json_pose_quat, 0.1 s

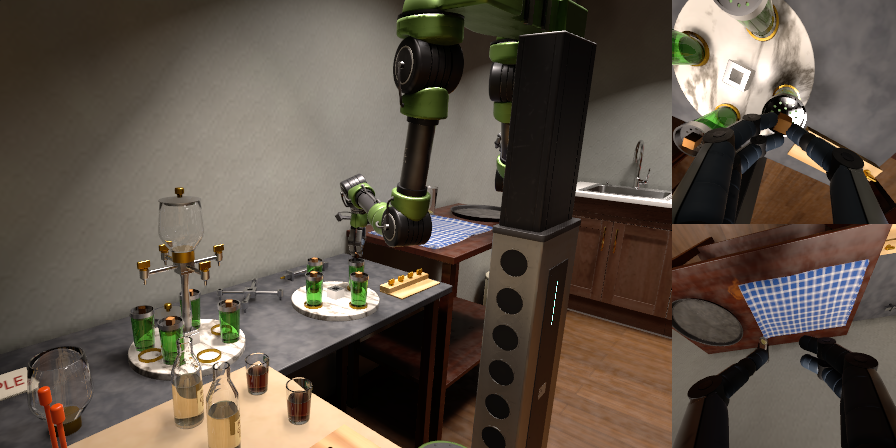R 305 -700 494, 50 -4 -87, 9 100 0, 34, tips 0 -26 146, 12 25 147, -12 25 146. L 462 -7 154, -2 5 -100, 39 -92 -5, 4, tips 0 11 144, 12 -15 147, -12 -6 144. Base. Camera -514 1117 608, 67 -70 -23, -72 -70 2
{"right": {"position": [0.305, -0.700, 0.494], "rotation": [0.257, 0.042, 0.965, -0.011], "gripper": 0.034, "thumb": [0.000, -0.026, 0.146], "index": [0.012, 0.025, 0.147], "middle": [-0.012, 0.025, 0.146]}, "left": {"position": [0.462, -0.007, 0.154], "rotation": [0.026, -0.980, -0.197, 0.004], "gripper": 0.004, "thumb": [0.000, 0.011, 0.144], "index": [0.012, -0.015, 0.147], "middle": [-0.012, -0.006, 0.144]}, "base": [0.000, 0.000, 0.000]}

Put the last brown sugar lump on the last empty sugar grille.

{"right": {"rotation": [0.257, 0.042, 0.965, -0.012], "thumb": [0.000, -0.027, 0.145], "middle": [-0.012, 0.026, 0.146]}, "left": {"position": [0.461, -0.007, 0.152], "rotation": [0.021, -0.984, -0.175, -0.003], "gripper": 0.000, "thumb": [0.000, 0.005, 0.142], "index": [0.012, -0.002, 0.142], "middle": [-0.012, -0.007, 0.144]}}
